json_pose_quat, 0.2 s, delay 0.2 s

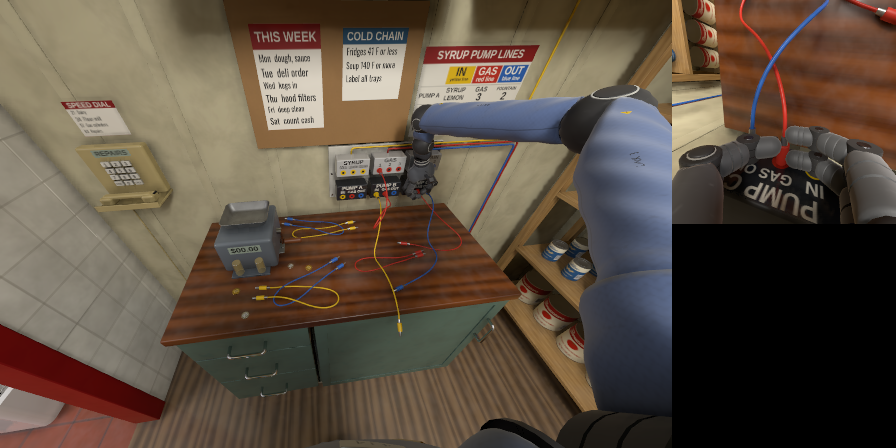R 951 -510 1032, 14 -25 -96, -4 97 -26, 4, tips 0 -15 159, 15 10 160, -15 13 161. Base. Camera 143 -19 1606, 75 -10 -66, -13 -99 0
{"arm": {"position": [0.951, -0.510, 1.032], "rotation": [0.066, -0.031, 0.989, -0.128], "gripper": 0.004, "thumb": [0.000, -0.015, 0.159], "index": [0.015, 0.010, 0.160], "middle": [-0.015, 0.013, 0.161]}, "base": [0.000, 0.000, 0.000]}

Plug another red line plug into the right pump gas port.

{"arm": {"gripper": 0.022, "thumb": [0.000, -0.024, 0.159], "index": [0.015, 0.022, 0.160], "middle": [-0.015, 0.022, 0.160]}}
